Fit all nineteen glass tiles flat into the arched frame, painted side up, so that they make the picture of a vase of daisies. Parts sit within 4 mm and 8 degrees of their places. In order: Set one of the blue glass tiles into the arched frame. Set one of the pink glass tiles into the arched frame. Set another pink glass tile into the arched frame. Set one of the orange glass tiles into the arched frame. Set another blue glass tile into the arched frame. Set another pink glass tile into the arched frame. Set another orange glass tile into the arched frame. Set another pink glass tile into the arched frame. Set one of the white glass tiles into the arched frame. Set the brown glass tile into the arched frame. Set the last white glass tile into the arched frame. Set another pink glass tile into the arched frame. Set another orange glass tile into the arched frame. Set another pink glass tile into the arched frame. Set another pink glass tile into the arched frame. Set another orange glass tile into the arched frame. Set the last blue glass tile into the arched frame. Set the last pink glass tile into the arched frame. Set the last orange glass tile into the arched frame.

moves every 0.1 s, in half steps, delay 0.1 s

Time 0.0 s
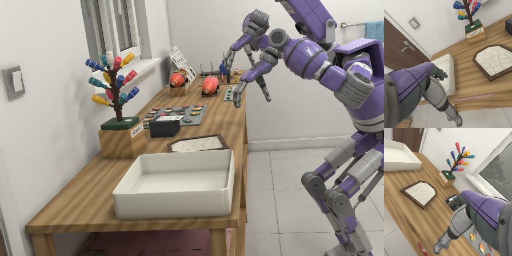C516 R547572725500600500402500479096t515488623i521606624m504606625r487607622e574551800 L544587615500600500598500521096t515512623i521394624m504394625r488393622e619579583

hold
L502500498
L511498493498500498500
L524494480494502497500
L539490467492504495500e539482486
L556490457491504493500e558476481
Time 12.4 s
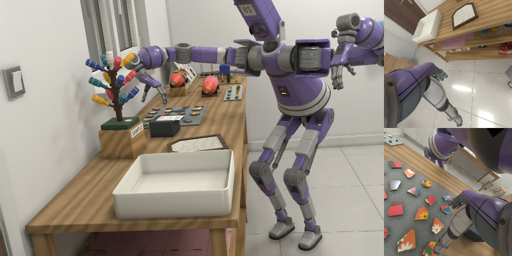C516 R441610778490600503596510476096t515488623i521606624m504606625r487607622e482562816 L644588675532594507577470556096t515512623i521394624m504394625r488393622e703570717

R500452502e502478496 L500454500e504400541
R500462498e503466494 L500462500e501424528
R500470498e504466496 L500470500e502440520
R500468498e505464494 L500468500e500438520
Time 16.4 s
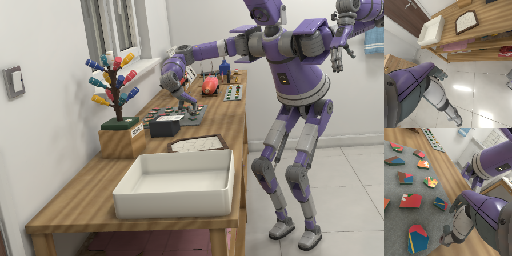C516 R481635767492600495586510550019t516522606i517569607m506543573r490540565e484564820 L644572675532594507577470556096t515512623i521394624m504394625r488393622e704532730

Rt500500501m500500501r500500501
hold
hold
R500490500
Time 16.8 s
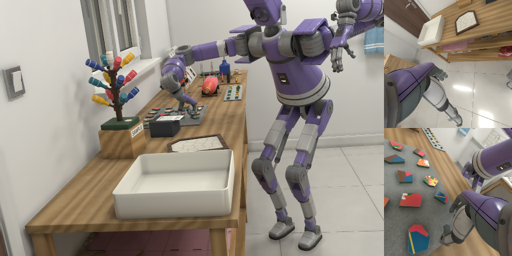C516 R481636767491599495586510550022t516521607i517573607m506543574r490540566e484565820 L644572675532594507577470556096t515512623i521394624m504394625r488393622e704532730

R504478500500496500500
R514464497500490500500
R523456494500484500500
R525468494500484500500e498484496
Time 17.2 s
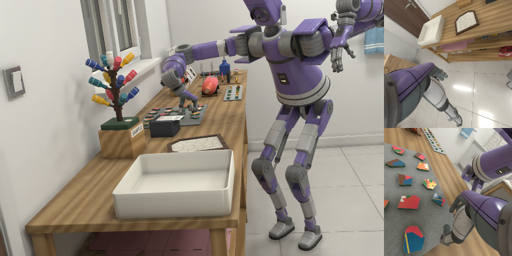C516 R483630767492599494584510554021t516522607i517573607m506543574r490540566e484563821 L644572675532594507577470556096t515512623i521394624m504394625r488393622e704532730

R522484496502484500500e499490494
R512494497e499494494
R504498498
hold
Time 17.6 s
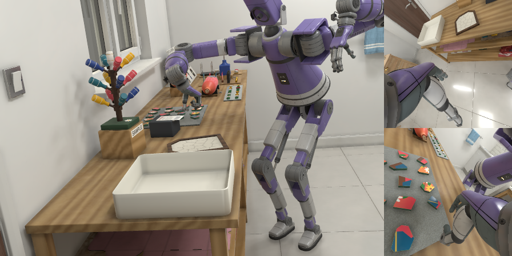C516 R487627766492599494578510561021t516522607i517573607m506543574r490540566e484561820 L644572675532594507577470556096t515512623i521394624m504394625r488393622e704532730

hold
B500501499
B502503490
B506508473
B510513455
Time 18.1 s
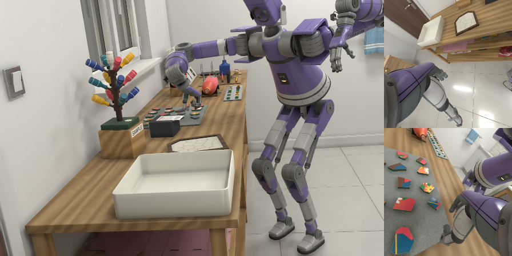C516 R487626768492600494580510560021t516522607i517573607m506543574r490540566e485561820 L642571674532594506579470554096t515512623i521394624m504394625r488393622e703532728

B513516443
B515518439
L500500500 B514517443
B510513455
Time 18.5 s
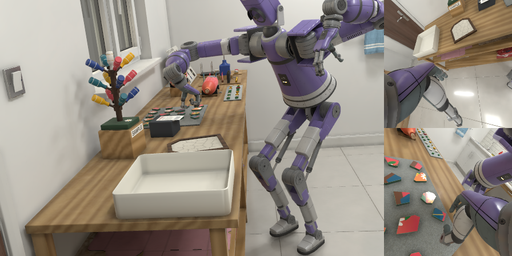C516 R486627778491600496588510547021t516522607i517573607m506543574r490540566e492561832 L625572663533594501586470542096t515512623i521394624m504394625r488393622e694532706

B506508471
hold
hold
hold
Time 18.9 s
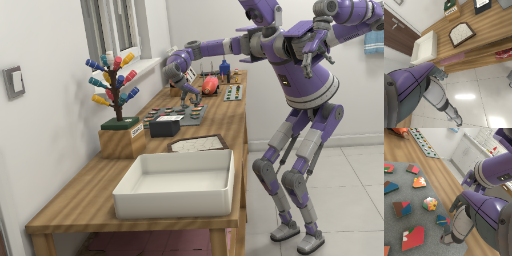C516 R486627785491600496592510539021t516522607i517573607m506543574r490540566e497561838 L614572656533594498589470534096t515512623i521394624m504394625r488393622e686532694

hold
hold
R508504497500494500500
R517510494500486500500
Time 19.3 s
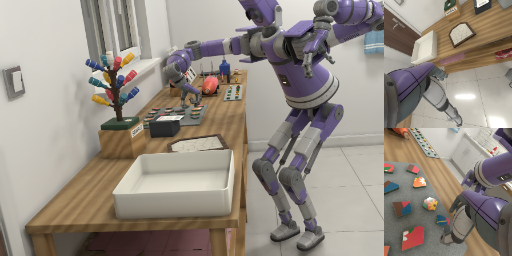C516 R486627785491600496591510539021t516522607i517573607m506543574r490540566e497561837 L614572657533594498589470534096t515512623i521394624m504394625r488393622e686532694

R521526490500482498500
R521538488500484498500
R515536493500488500500
R506526499
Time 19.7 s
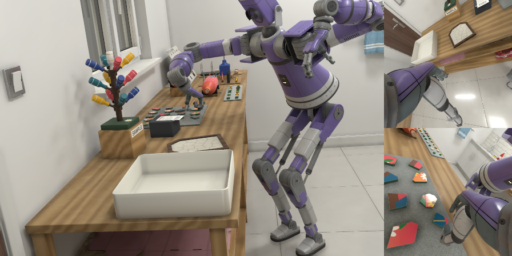C516 R490633782492600496586509550021t516522607i517573607m506543574r490540566e496563835 L614572657533594498589470534096t515512623i521394624m504394625r488393622e686532694

R502518498
R500510498
R500504500
hold
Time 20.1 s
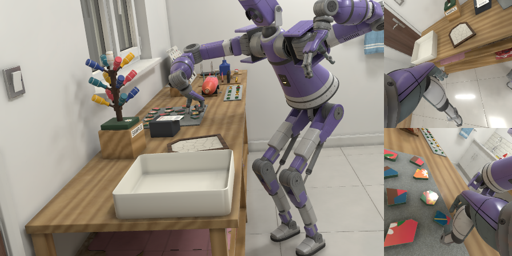C516 R491636782492600495585509551021t516522607i517573607m506543574r490540566e496565834 L614572657533594498589470534096t515512623i521394624m504394625r488393622e686532694

hold
hold
R497512506
R495522510500498500500
R495522510
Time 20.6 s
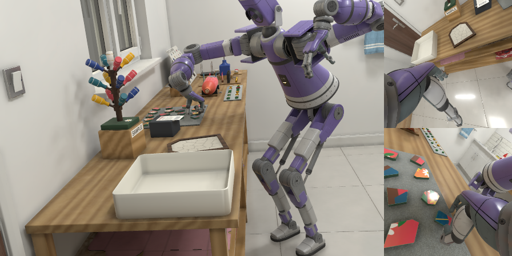C516 R491638783492600495585509551021t516522607i517573607m506543574r490540566e496565834 L614572657533594498589470534096t515512623i521394624m504394625r488393622e686532694

R498518504
hold
R500504500
hold
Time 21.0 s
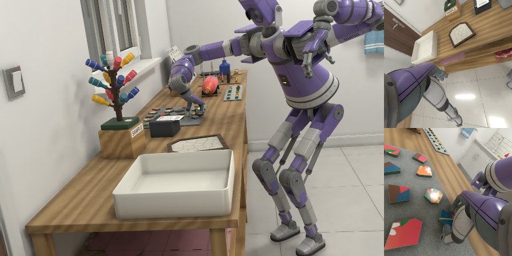C516 R490641784492600495585509552021t516522607i517573607m506543574r490540566e496567834 L614572657533594498589470534096t515512623i521394624m504394625r488393622e686532694

R500500500
Rt501503500i500497500
Rt501505500i500495500
hold
Ri500495501
Ri501495501
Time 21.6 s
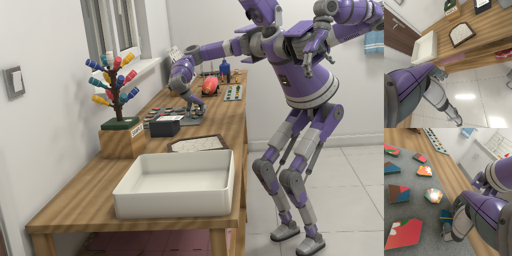C516 R490641784492600495585509552015t517526607i517568608m506543574r490540566e496567834 L614572657533594498589470534096t515512623i521394624m504394625r488393622e686532694

Rt499498499i500499499
Rt500502498i501496497m500500498r500500498
Rt500507497i501494496m500500497r500500497
R500500500t501508498i501493497m500500497
Rt501509498i502491497m500500497r500500497
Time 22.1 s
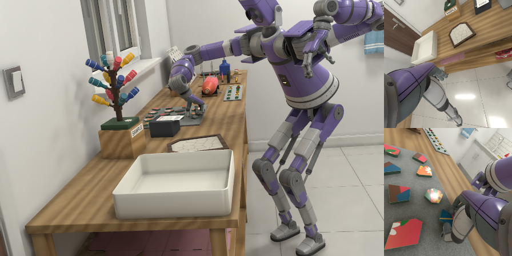C516 R490641784492600495585509552014t517526606i517567607m506543572r490540564e496567834 L614572657533594498589470534096t515512623i521394624m504394625r488393622e686532694

R500498500t501509497m500500497r500500497
R500490500i502490496m500500497
R500480500m500500497r500501497
R498470496500504500500
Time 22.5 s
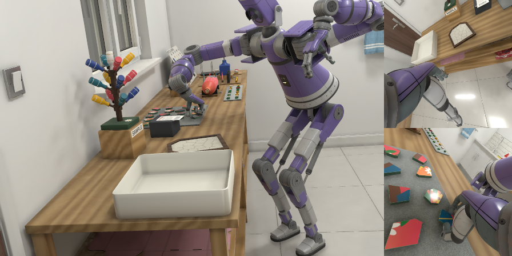C516 R490640784492600495585509552014t517526607i518566608m506543569r490540561e496566834 L614572657533594498589470534096t515512623i521394624m504394625r488393622e686532694

R497464488500510500500m500500497r500501497e496482496
R493450467500524500500e493480487
R487438443500542500500m500500497r500501498e488480473
R484434416500564500500e486482461
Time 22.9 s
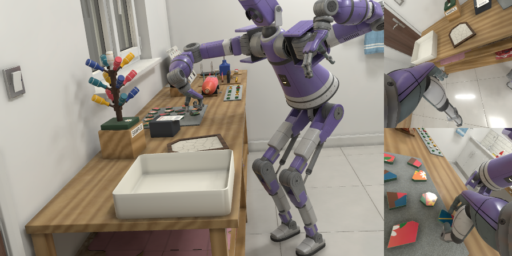C516 R489632781491600496589510544014t518526607i518566608m506543565r490541558e495563834 L614572657533594498589470534096t515512623i521394624m504394625r488393622e686532694

R481436396500582500500e484480452
R482448390500588500500i501491496m500502499r500501499e486484453
R484460388498592500500e490488461
R488474392498594500500e493492469
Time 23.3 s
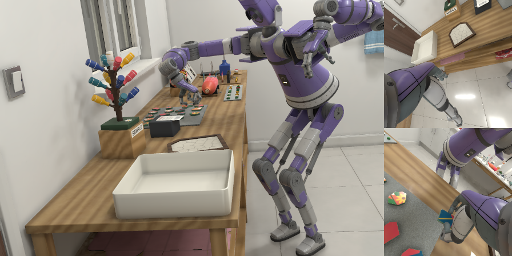C516 R485618760490600502599510490014t518526607i518566608m506544563r490542556e492559824 L614572657533594498589470534096t515512623i521394624m504394625r488393622e686532694

R492484395500594500500e495494471
R494494395500596502500e496490476
R497502399498596502500e496486476
R500504408498594502500
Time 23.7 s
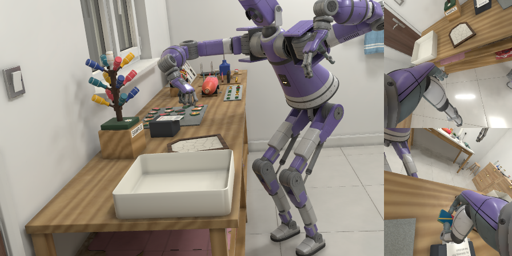C516 R483614737494599508569510428015t518526607i518566608m506545563r490543556e491557817 L614572657533594498589470534096t515512623i521394624m504394625r488393622e686532694

R504506410498594502500
R508510416498588502500
R509510421498586502500e501460444
R512512431498580502500e504472440
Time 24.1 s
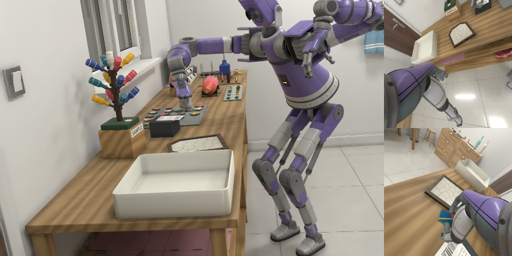C516 R484616718500599511508511401015t518526607i518566608m506545563r490543556e490552809 L614572657533594498589470534096t515512623i521394624m504394625r488393622e686532694

R514512435498578502500e504498434
R518518435500582502500e507512422
R520522434500588502500e515512405
R524520432500592504500e529506386
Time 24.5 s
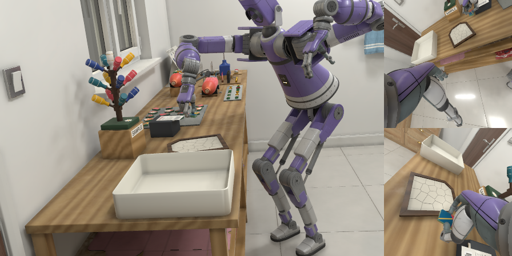C516 R487618704506599509450511414015t518526607i518566608m506545563r490543556e491550794 L614572657533594498589470534096t515512623i521394624m504394625r488393622e686532694

R530526434500594504500e541512377
R532530441500594502500
R535540445502594502500
R539542447502590502500e577560385
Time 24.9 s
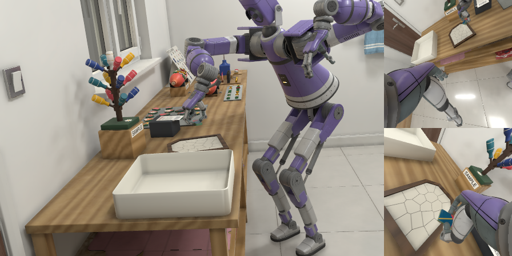C516 R493623690510599503407510465015t518526607i518566608m506545563r490543556e499553769 L614572657533594498589470534096t515512623i521394624m504394625r488393622e686532694

R538544455500578502500e577578411
R533540467500564502500e575578431
R526528480502548502500e565556450
R515514489502530502500e545526466
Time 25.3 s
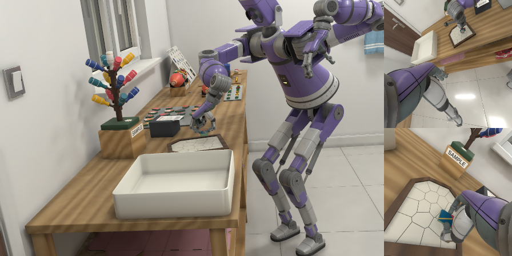C516 R501632679510599497403510523015t518526607i518566608m506545563r490543556e515568749 L614572657533594498589470534096t515512623i521394624m504394625r488393622e686532694

R507514495e521510486
R500514498
R498508500
hold
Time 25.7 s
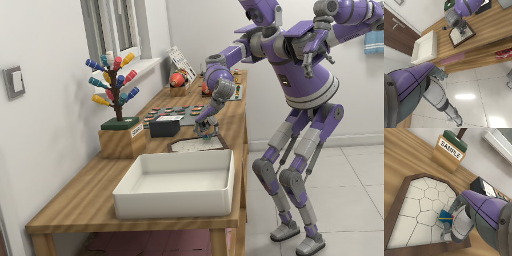C516 R503635678509600497407509536015t518526607i518566608m506545563r490543556e521572745 L614572657533594498589470534096t515512623i521394624m504394625r488393622e686532694

hold
R504500500500504500500
R508502501500508500500
R508504501
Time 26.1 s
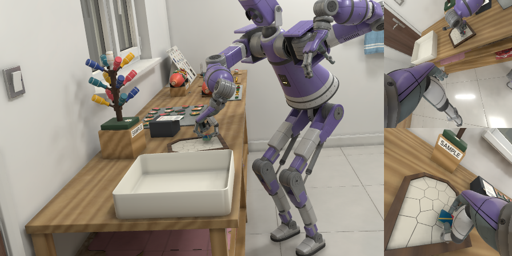C516 R503636678509600497408509538015t518526607i518566608m506545563r490543556e521572745 L614572657533594498589470534096t515512623i521394624m504394625r488393622e686532694

R502506500
R500508500
R500510500
R500510500
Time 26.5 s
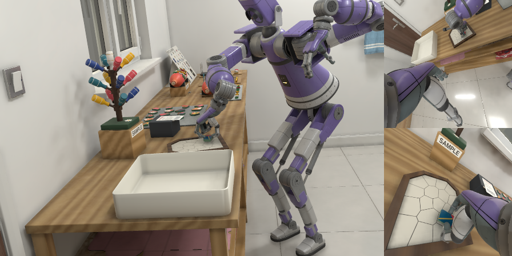C516 R504637678509600497408509539015t518526607i518566608m506545563r490543556e522573744 L614572657533594498589470534096t515512623i521394624m504394625r488393622e686532694

R500510500
R500508500
R500506500
hold
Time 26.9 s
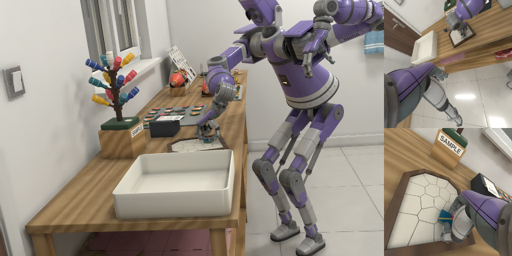C516 R504639678509600497408509539015t518526607i518566608m506545563r490543556e523574744 L614572657533594498589470534096t515512623i521394624m504394625r488393622e686532694

hold
hold
R500500502500498500500
R502500504500496500500
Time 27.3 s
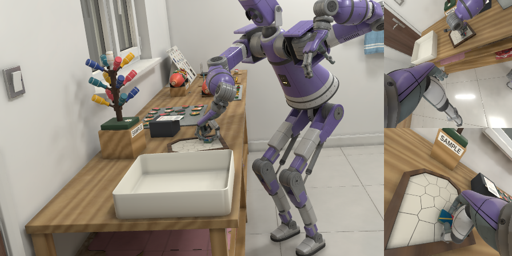C516 R504639678509600497408509539015t518526607i518566608m506545563r490543556e523574744 L614572657533594498589470534096t515512623i521394624m504394625r488393622e686532694

R502500504500496500500e493510507
Re497512508
R500502500500498500500
hold
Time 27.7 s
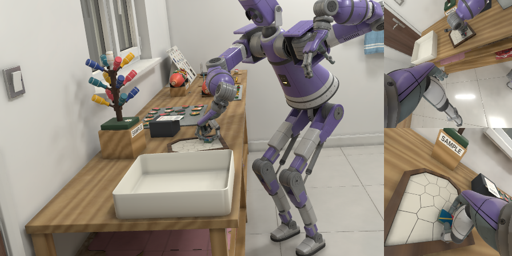C516 R504639679509600497407509537015t518526607i518566608m506545563r490543556e522576745 L614572657533594498589470534096t515512623i521394624m504394625r488393622e686532694

R500500500
hold
Rt501507497i501493497
Rt500502499i500498499
Rt500499500i500501500
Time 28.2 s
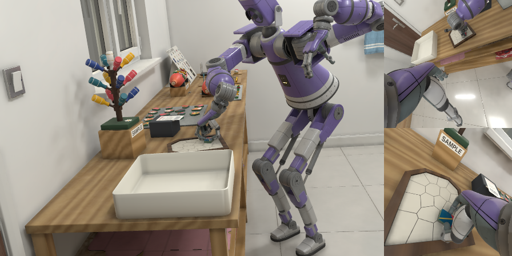C516 R504639679509600497407509536015t518526607i518566608m506545563r490543556e522576746 L614572657533594498589470534096t515512623i521394624m504394625r488393622e686532694

Rt500498500
Rt500497500i500502500
Rt500497500i500503500
Rt499494500i499507500m500499504r500499503
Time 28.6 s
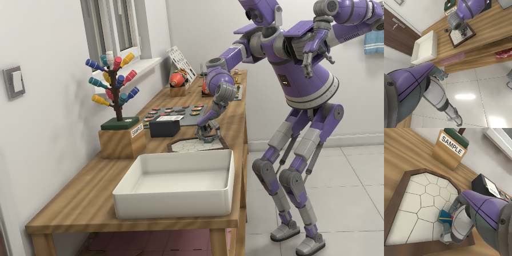C516 R504639679509600497407509536017t518524607i518568608m506545563r490543556e522576746 L614572657533594498589470534096t515512623i521394624m504394625r488393622e686532694

Rm500499506r500498506
Rt499497500m500500506r500497507
Rt499499500m500500506r500499506
R500498500m500499505r500499504
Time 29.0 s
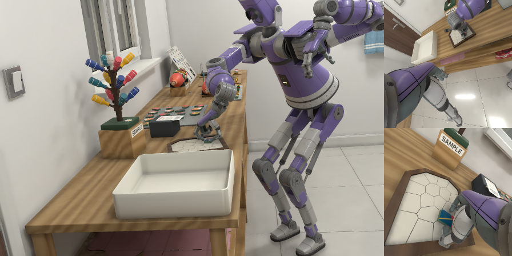C516 R504639679509600497407509536026t517519607i517574608m506545569r490540562e522576745 L614572657533594498589470534096t515512623i521394624m504394625r488393622e686532694

R500490500m500499504r500500503
R498480502
R496472504500498500500m500500501
R489462509500494500500
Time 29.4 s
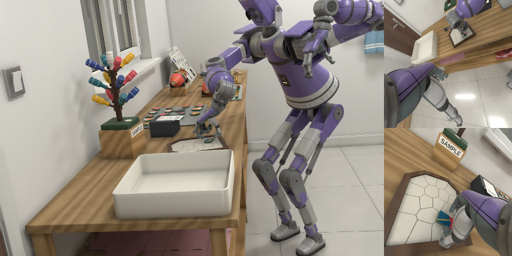C516 R504636679509600497407509536026t516518607i517574608m506544574r490540566e521575746 L614572657533594498589470534096t515512623i521394624m504394625r488393622e686532694

R474448522500484498500
R454436540500474498500
R434432562500460500500
R418434579500448500500e409454616
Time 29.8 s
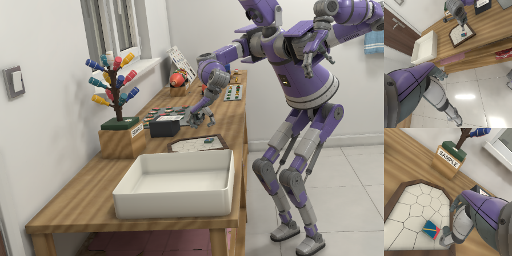C516 R497625685509600498403510522026t516518607i517574608m506544574r490540566e511570753 L614572657533594498589470534096t515512623i521394624m504394625r488393622e686532694

R411446594500440500500e415458639
R414464601500438498500e434472649
R418480607500436498500e451482656
R419486611500436500500
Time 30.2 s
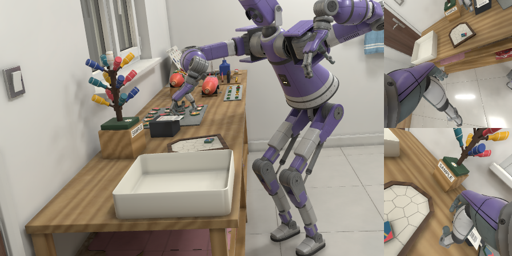C516 R478614706509600502403510477026t516518607i517574608m506544574r490540566e494562782 L614572657533595498589470534096t515512623i521394624m504394625r488393622e686532694

R427496618500436500500
R433498620500434500500
R436502629502432500500e518498636
R442502627500434498500e527494619
